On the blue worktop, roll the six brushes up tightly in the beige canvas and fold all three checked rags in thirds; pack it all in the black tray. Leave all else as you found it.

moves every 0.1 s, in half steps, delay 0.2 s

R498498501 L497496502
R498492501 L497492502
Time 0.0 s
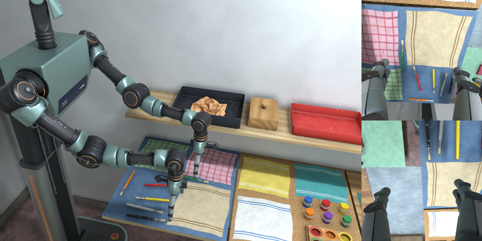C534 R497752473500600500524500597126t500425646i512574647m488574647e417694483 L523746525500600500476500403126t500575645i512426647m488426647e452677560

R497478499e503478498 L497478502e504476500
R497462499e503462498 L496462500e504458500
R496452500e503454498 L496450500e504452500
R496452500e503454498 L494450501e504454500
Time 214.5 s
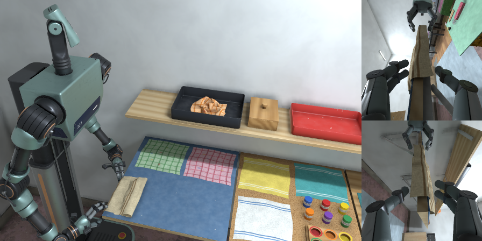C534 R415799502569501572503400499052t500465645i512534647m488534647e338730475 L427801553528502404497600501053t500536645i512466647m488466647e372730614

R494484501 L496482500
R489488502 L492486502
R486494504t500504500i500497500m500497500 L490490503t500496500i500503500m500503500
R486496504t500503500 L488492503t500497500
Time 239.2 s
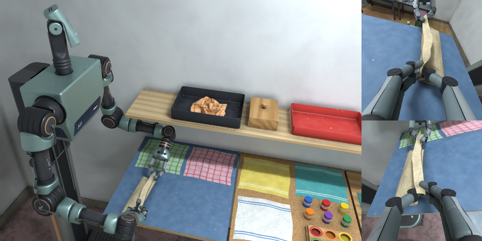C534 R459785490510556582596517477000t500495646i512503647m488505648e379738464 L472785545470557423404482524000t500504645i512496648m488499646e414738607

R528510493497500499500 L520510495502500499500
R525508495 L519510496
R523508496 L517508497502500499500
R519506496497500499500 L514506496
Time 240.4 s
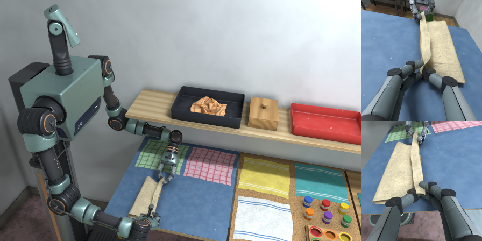C534 R472791487514559579597509477000t500495646i512503647m488505648e389737464 L483791542476560424403491524000t500504645i512496648m488499646e421738603

R504498500499500491500t500504497i500498498m500495497 L503500498498500489500t500497498i500503497m500500499
R506498499498500492500t500492500i500510500m500507499 L504500500498500492500t500510500i500492499m500489500
R505500497498500492500t500497500i500505500m500502499 L506500499499500494500t500505501i500497500m500494501
R504500500499500494500t500489500i500513500m500510499 L504500500499500494500t500514501i500489500m500485501
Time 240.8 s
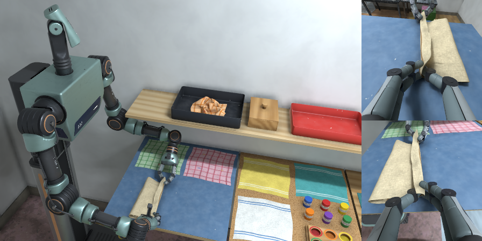C534 R473791487518560578597501477000t500494646i512503646m488506647e388737464 L484791542481560423403500524000t500504645i512495647m488498646e420738603

R503500498499500494500t500496500i500504500m500504500 L503498498498500492500t500506500i500495500m500493501
R504498500499500494500t500492500i500508500m500508500 L503498498499500494500t500508500i500492500m500488501
R503498498499500494500t500497500i500503500m500504500 L504498500499500494500t500503500i500496500m500494500
R508498498499500494500t500496500i500504500m500504500 L508498498499500494500t500503500i500496500m500497500
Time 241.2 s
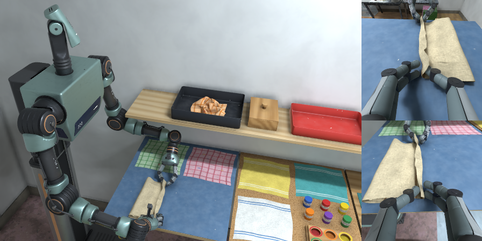C534 R474791486521560577597495477010t500486646i512513646m488513646e388737464 L486791541484560422403505524012t500515645i512487647m488486646e419738603

R512500497499502494500t500497500i500503500m500503500 L512500497499500494500t500502500i500497500
R517498497499502494500 L519498496499500494500
R520498495497500495500t500498500i500502500m500502500 L520498495499500494500t500502500i500498500m500499500
R525498495497500495500 L524498493499500494500t500501500m500499500
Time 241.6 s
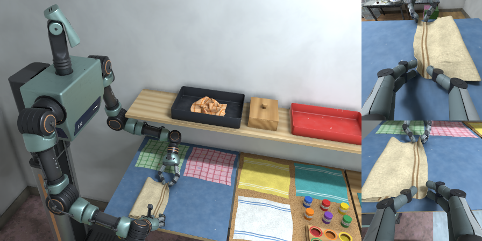C534 R477791486524560576597491476019t500481646i512517647m488517646e389737464 L488791541486560421403509524020t500519645i512482647m488482647e421738602

R525498495497500495500t500498500i500502500m500502500 L524498493501500495500t500502500i500498500m500498500
R522498494 L520498495m500499500
R516496495496500498500t500497500i500503500m500503500 L516498495501500497500t500503500i500497500m500497500
R513492499 L513492495
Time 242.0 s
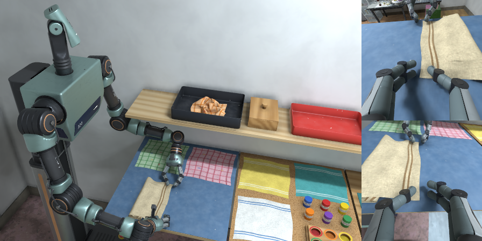C534 R482791485526560575596487477023t500479646i512519647m488519646e394736464 L494791539488561421404513524023t500521646i512481647m488480647e425737601

R511484503t500496500i500504500m500504500 L508484493502498499500t500504500i500496500m500496500
R509478504498500501500t500496500i500504500m500504500 L507476492t500504500i500496500m500496500
R508474507497500502500 L503474489503500501500
R499472514498502504500t500495500i500505500m500505500 L493472488503500501500t500505500i500495500m500495500
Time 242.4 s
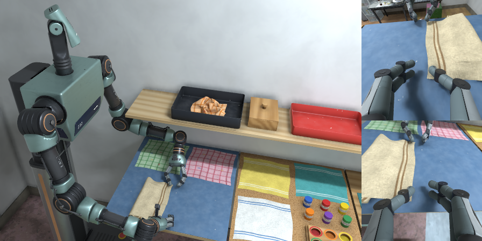C534 R486789484527561574596486477029t500476646i512523647m488523646e396736464 L497789538490562422404513523030t500524646i512477647m488477647e426737599

R489474520500500504500t500497500 L481474488504500502500
R481478523501500506500t500495500i500506500m500506500 L472478488503500505500t500505500i500495500m500495500
R480480525501500506500i500503500m500503500 L470480488504500507500
R478486526500500507500t500495500i500505500m500505500 L468486489504500507500t500505500i500495500m500495500
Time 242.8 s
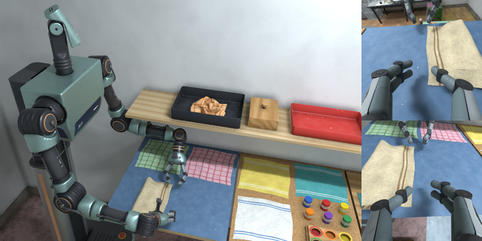C534 R485784488525563573597489477039t500471646i512527647m488528647e394737467 L495784535489563423404512524039t500529646i512472647m488472647e424738598

R477490527499500505500 L469490486503500505500t500503500
R471494530500500504500t500494500i500506500m500506500 L464496486500500504500t500506500i500494500m500494500
R468498532501500506500t500497500i500503500m500503500 L460498486500500504500t500503500i500496500m500496500
R463500535501500506500t500494500i500506500m500506500 L454500485503500505500t500506500i500494500m500494500
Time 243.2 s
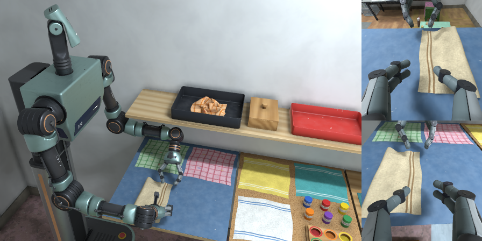C534 R480782493523564573597493476049t500467646i512532647m488532647e390738472 L488782532486565425403506524049t500534646i512468647m488468647e418739595

R461500536500500504500t500497500i500504500m500504500 L455500482503500505500t500503500i500496500m500496500
R459500537499500505500t500493500i500507500m500507500 L453500483503500505500t500507500i500494500m500494500
R459500533500500504500t500497500i500504500m500504500 L455500487503500505500t500504500i500497500m500497500
R460500528500500504500t500494500i500506500m500506500 L458500492t500506500i500494500m500494500
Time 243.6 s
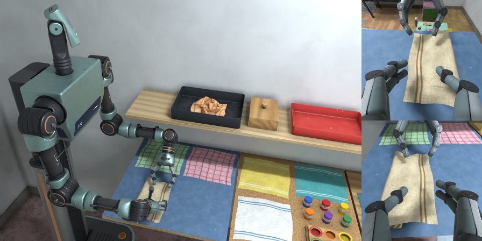C534 R473782501520565573597497476059t500461646i512538647m488538647e383739479 L479782529484565426403502524059t500539646i512462647m488462647e410740591

R465500520 L462500499t500503500i500496500m500496500
R470500513501498502500t500495500i500505500m500505500 L469500502t500505500i500495500m500495500
R473502509t500496500i500504500 L472502504i500496500m500496500
R476504507500500500500t500496500i500504500m500504500 L478504506t500504500i500496500m500496500
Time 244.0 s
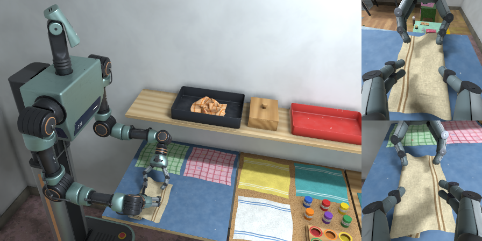C534 R465782506518566573597500476071t500455646i512543647m488543647e377740483 L470782528483566427403500524070t500544646i512457647m488457647e403740590

R478506506t500496500i500504500m500504500 L478506506t500504500i500496500m500496500
R480508505 L480508505
R483508503 L481508504
R489506502 L489504504
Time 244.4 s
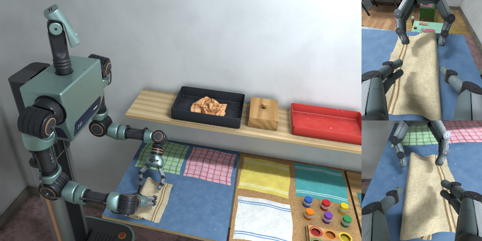C534 R460784508518566573597500476080t500451646i512548647m488548647e372740485 L465784529483566427403500524079t500549646i512452647m488452647e398739590

L497500502
hold
R498498501
R498500501 L498500501i500499500m500499500
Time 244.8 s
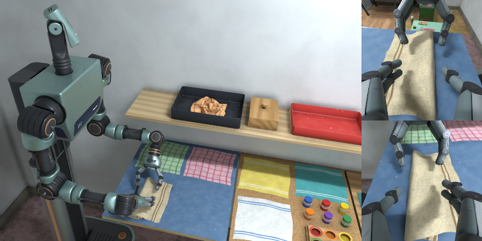C534 R458785508518566573597500476082t500450646i512549647m488549647e371739485 L464785529482566427403500524081t500550646i512451647m488451647e397739591

R497508502499500498500 L500508500
R498516501497500495500t500501500i500499500m500499500 L502516499501500497500
R498518501497500495500 L503518501500500493500
R497516499496500493500t500502500i500500499 L502518499502500492500
